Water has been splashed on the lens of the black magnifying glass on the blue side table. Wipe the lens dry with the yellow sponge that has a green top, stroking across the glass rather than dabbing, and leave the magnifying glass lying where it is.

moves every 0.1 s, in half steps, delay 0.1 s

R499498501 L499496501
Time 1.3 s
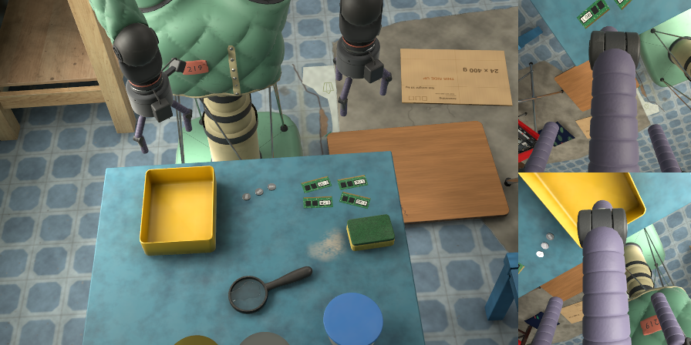C554 R429768472500600500400500498102e392657534 L530768491500600500400500498102e531649556

L502504490496508504500
L507518473491520511500
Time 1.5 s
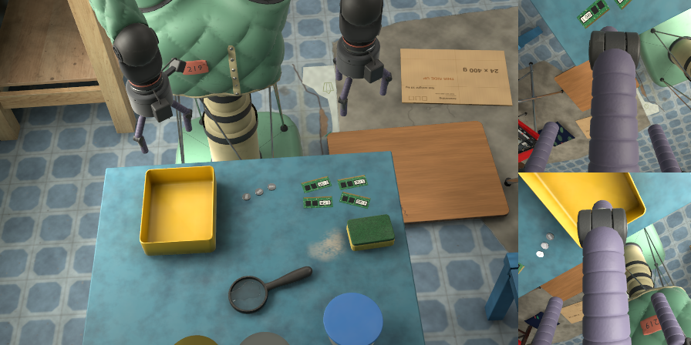C554 R429768472500600500400500498102e392657534 L530768490500600500400500499102e532649556

L516536454488532517500
L525550437487538521500
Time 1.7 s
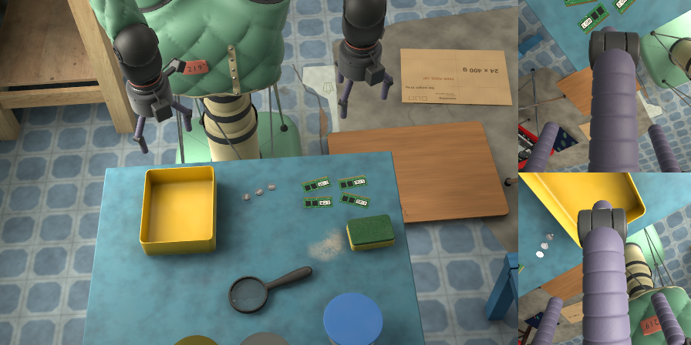C554 R428768472500600500400500498102e392657534 L531771487495600497400495506102e533650554

L528560423484540524500
L531566417483542522500
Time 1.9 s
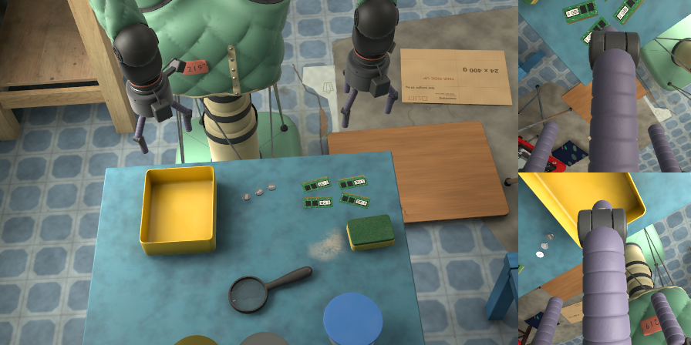C554 R429768472500600500400500498102e392657534 L533775482488599495402490518102e536654548

L531568414481542524500
L532570416483542522500
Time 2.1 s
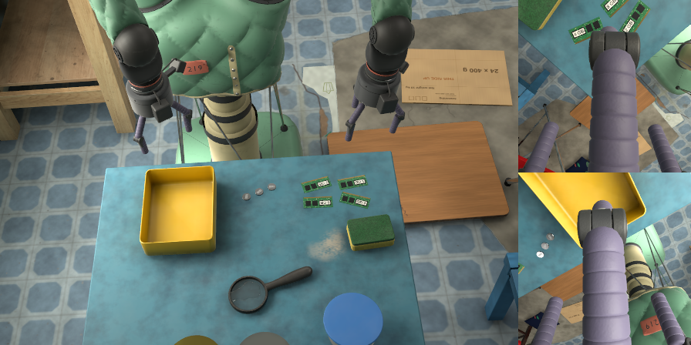C554 R429768472500600500400500498102e392657534 L535781475481598492406484529102e539660542

L532570416483542522500
L531572414483542522500
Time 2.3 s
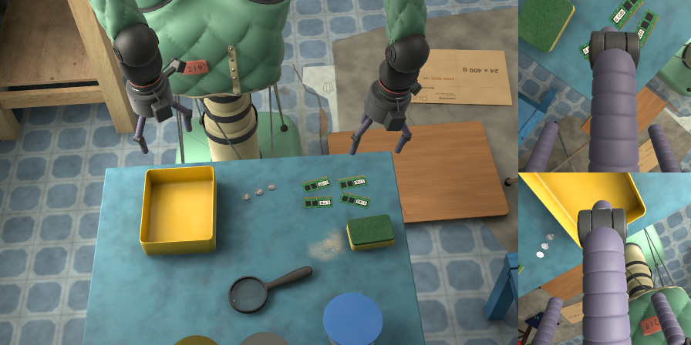C554 R429768472500600500400500498102e392657534 L538787468474596491411480540102e543667536

L529574416481542524500
L529574418481540524500
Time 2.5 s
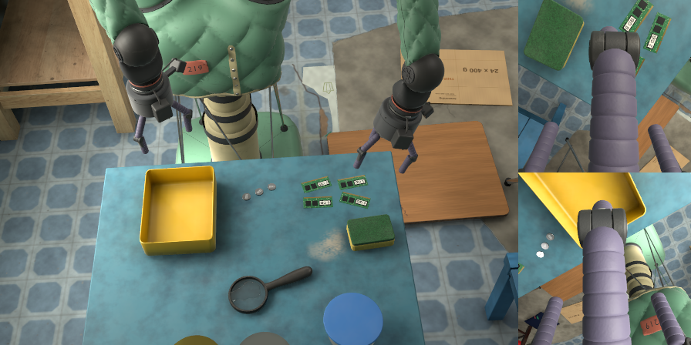C554 R429768472500600500400500498102e392657534 L541793461467594490418476551102e546676530

L526574421481540524500
L526572424481540524500
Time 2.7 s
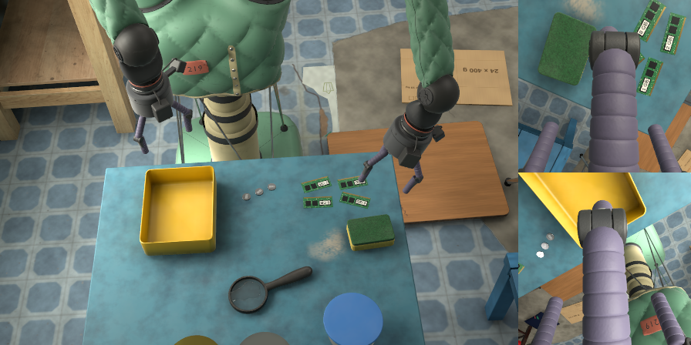C554 R429768472500600500400500498102e392657534 L543799455460591490425474561102e548686525

L523566432481542524500
L519556445483542522500
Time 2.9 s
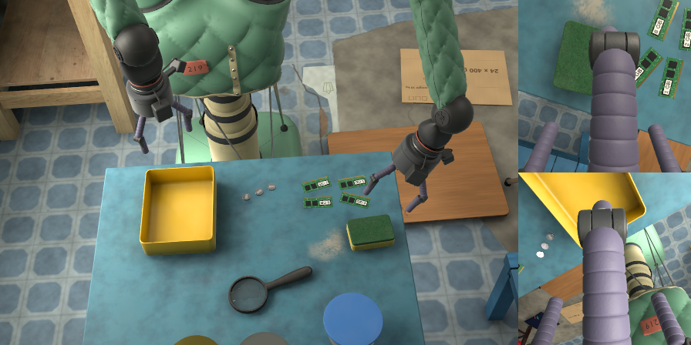C554 R429768472500600500400500498102e392657534 L545805449453588491435472570102e550697520

L512540463486534520500
hold
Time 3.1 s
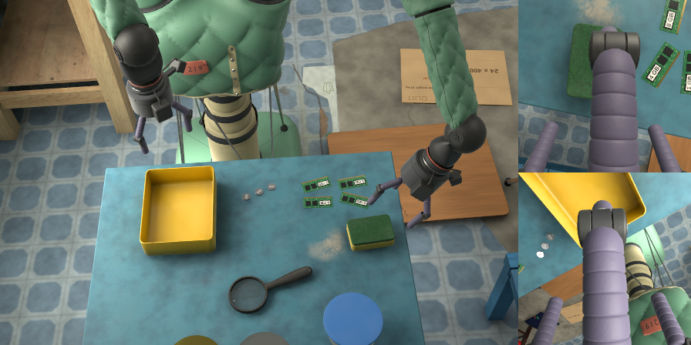C554 R429768472500600500400500498102e392657534 L547809445447584493445471578102e551707516

hold
hold
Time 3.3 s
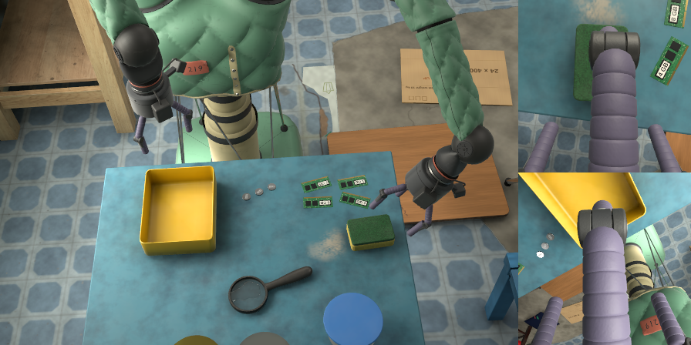C554 R429768472500600500400500498102e392657534 L547810444444583493448472581102e551711515

hold
hold
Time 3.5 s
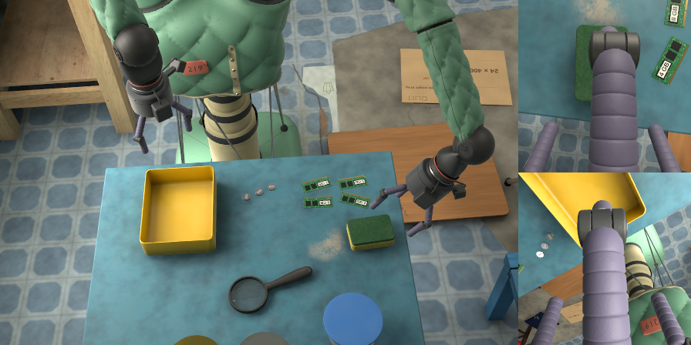C554 R429768472500600500400500498102e392657534 L547810444444583493449472581102e551711515

hold
hold
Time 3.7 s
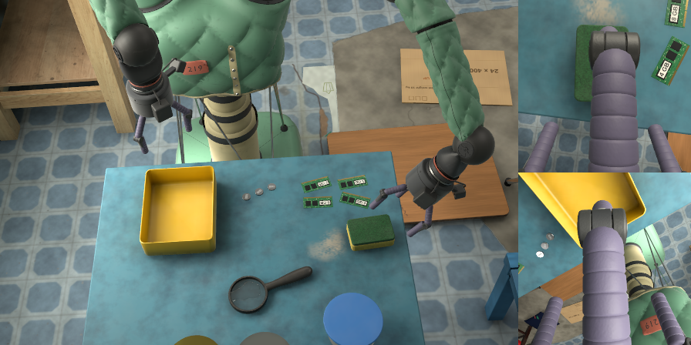C554 R429768472500600500400500498102e392657534 L547810444444583493448472581102e551711515

L497494503
L496492504
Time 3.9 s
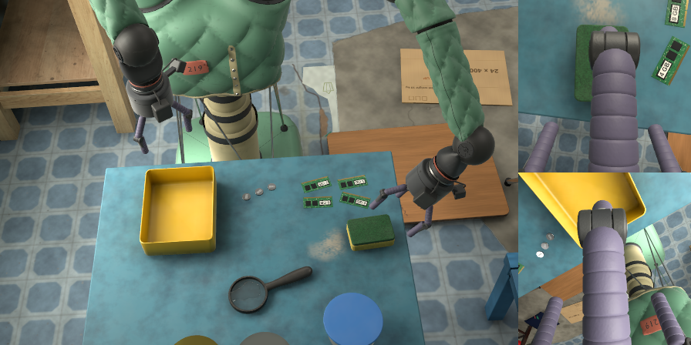C554 R429768472500600500400500498102e392657534 L547810444444583493448472581102e551711515

hold
hold
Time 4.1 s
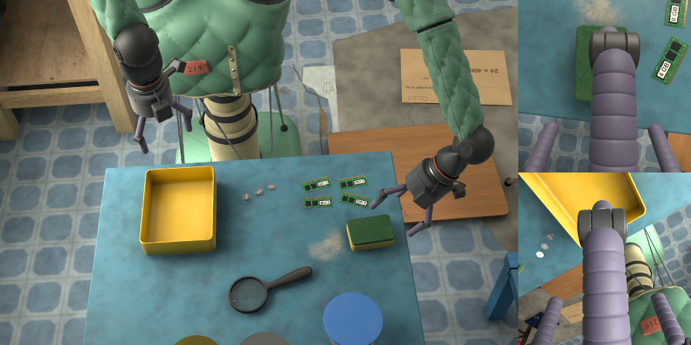C554 R429768472500600500400500498102e392657534 L547810444444583493448472581102e551711515

hold
hold
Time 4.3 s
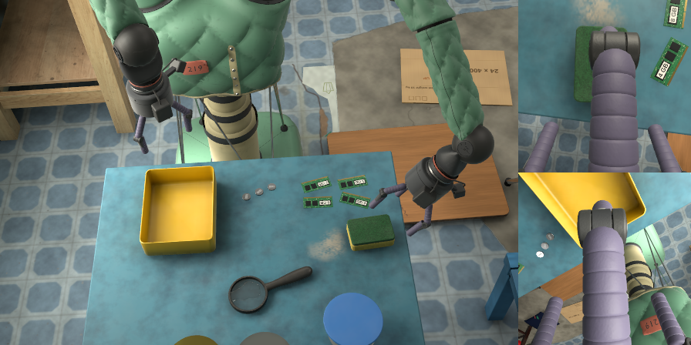C554 R429768472500600500400500498102e392657534 L547810444444583493448472581102e551711515

L482504496
L463516491
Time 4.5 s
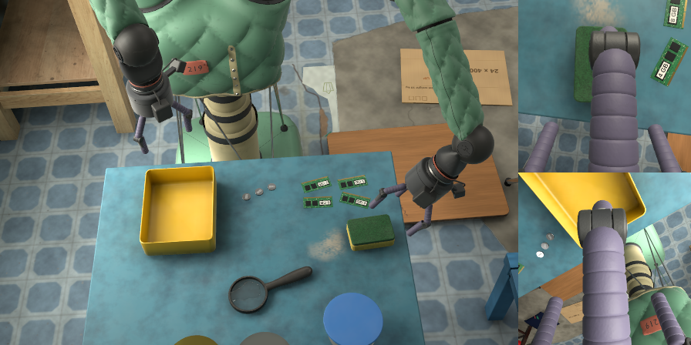C554 R429768472500600500400500498102e392657534 L547810444444583493448472581102e551711515

L446538488
L442554489499502499500
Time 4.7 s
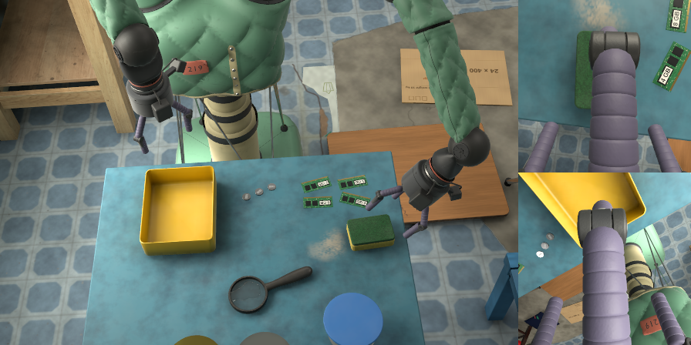C554 R429768472500600500400500498102e392657534 L543812443444583493449472581102e549712514

L453560492
L466552497
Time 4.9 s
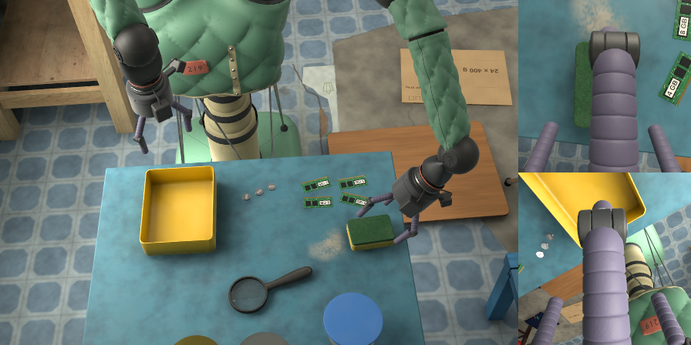C554 R429768472500600500400500498102e392657534 L539817442444583493449472581102e548715512

L480536500
hold
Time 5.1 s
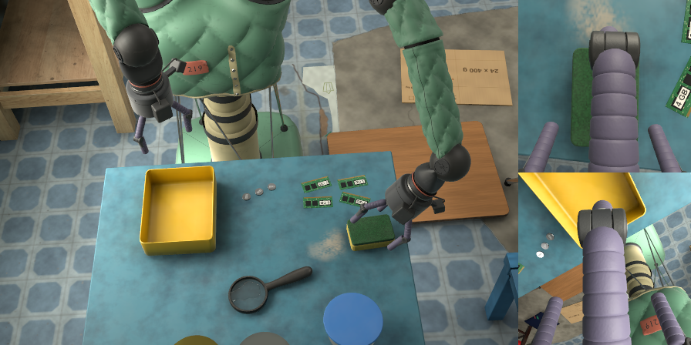C554 R429768472500600500400500498102e392657534 L537821442444583494449472581102e547717512

hold
hold
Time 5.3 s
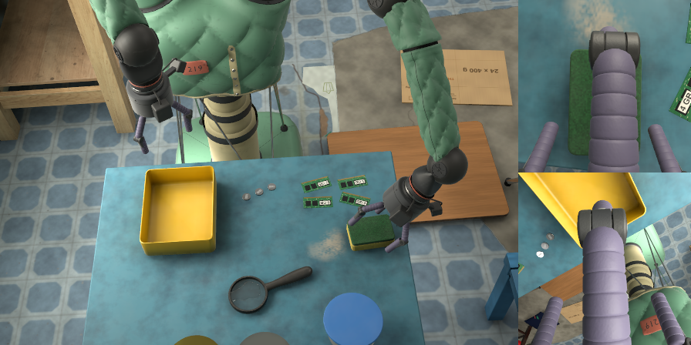C554 R429768472500600500400500498102e392657534 L536822441444583493449472581102e547718511

hold
L497496503500500500460
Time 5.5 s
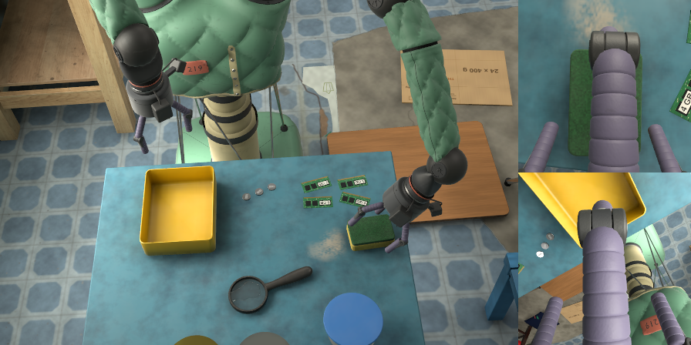C554 R429768472500600500400500498102e392657534 L536822441444583493449472581102e547718511

L497496503500500500460
L499496501500500500460
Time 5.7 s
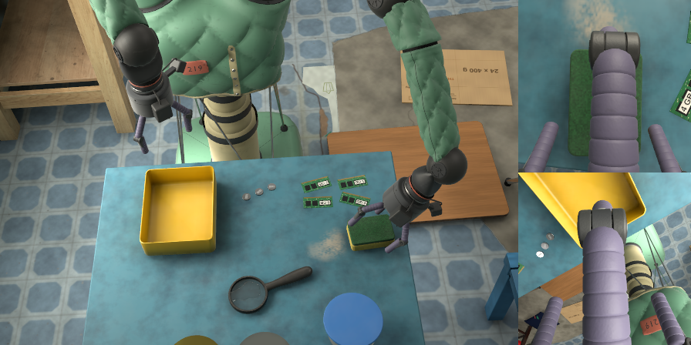C554 R429768472500600500400500498102e392657534 L536822442444583493449472581102e547718511

hold
hold
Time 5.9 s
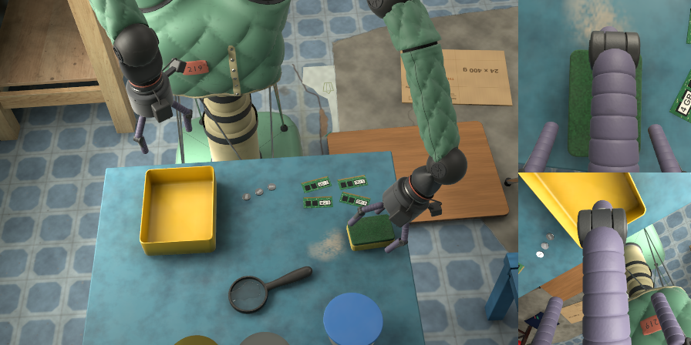C554 R429768472500600500400500498102e392657534 L536822441444583493449472581096e547718511

L499496501500500500460
hold
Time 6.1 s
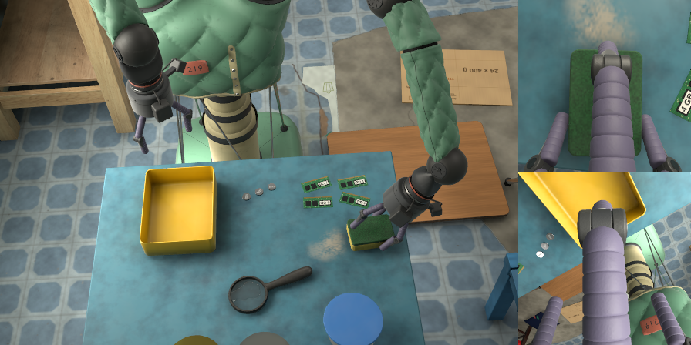C554 R429768472500600500400500498102e392657534 L537822441444583493449472581063e547718511

L497496503
hold
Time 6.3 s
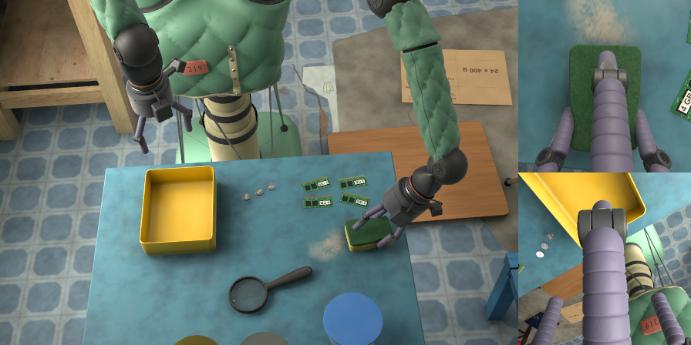C554 R429768472500600500400500498102e392657534 L537822441444583493449472581061e547718511

hold
hold
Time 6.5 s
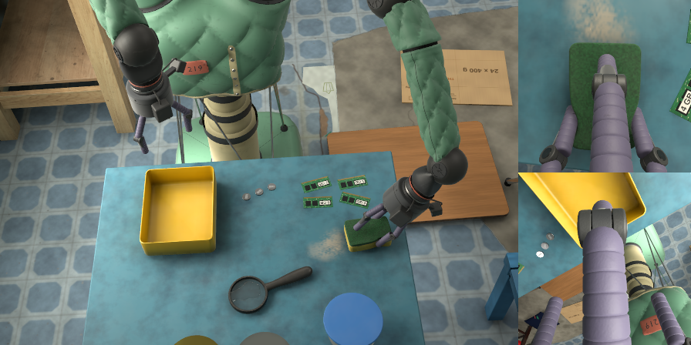C554 R429768472500600500400500498102e392657534 L537822441444583493449472581056e547718511

hold
hold
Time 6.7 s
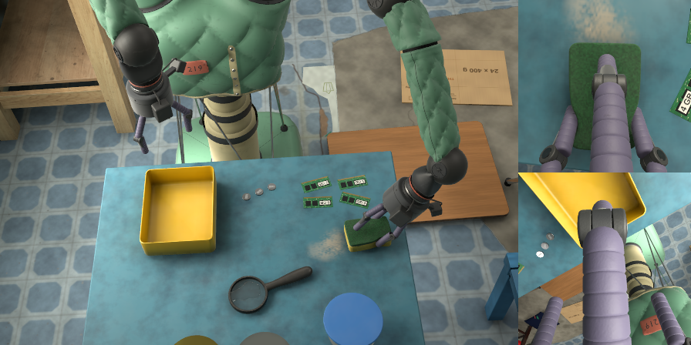C554 R429768472500600500400500498102e392657534 L536822441444583493449472581056e547718511

hold
L496478499501488496500
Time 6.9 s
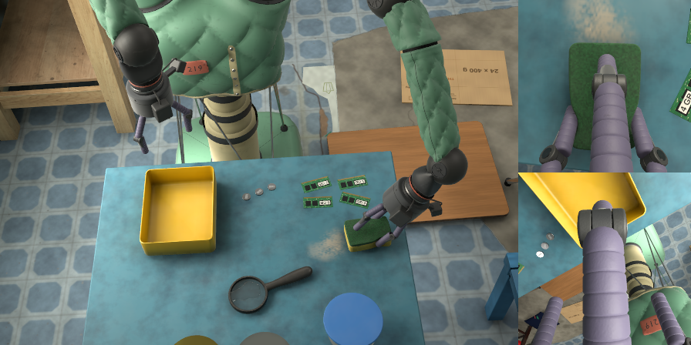C554 R429768472500600500400500498102e392657534 L536822441444583493449472581056e547718511

L490458493503478494500
L466442480504468493500
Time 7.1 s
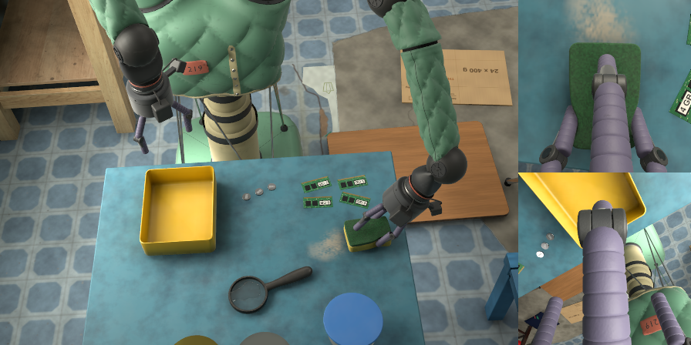C554 R429768472500600500400500498102e392657534 L536820441446584492445472579056e547715512

L438438468504466493500
L411446458504464493500
